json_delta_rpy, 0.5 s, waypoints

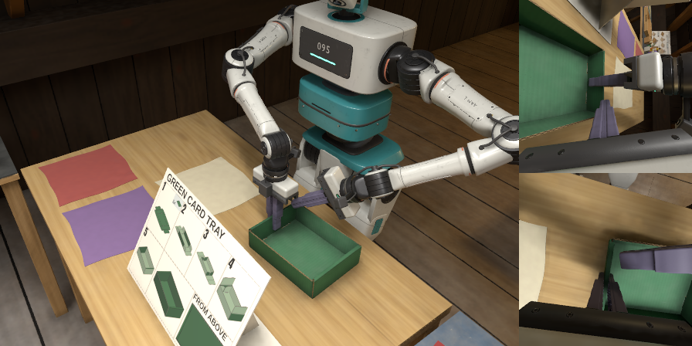R 427 135 36, 0 0 -100, -6 100 0, 9. L 365 158 94, 29 -76 -58, 19 -55 81, 0. Base. Camera 1053 871 920, -50 -64 -59, -79 62 0

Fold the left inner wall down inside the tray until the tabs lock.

{"right": {"position": {"x": -0.1, "y": 0.0, "z": -5.0}, "rotation": {"roll": 0.2, "pitch": 0.1, "yaw": -0.1}, "grip": 0.00}, "left": {"position": {"x": -8.1, "y": -21.7, "z": -7.4}, "rotation": {"roll": -2.1, "pitch": -0.3, "yaw": 1.2}}}
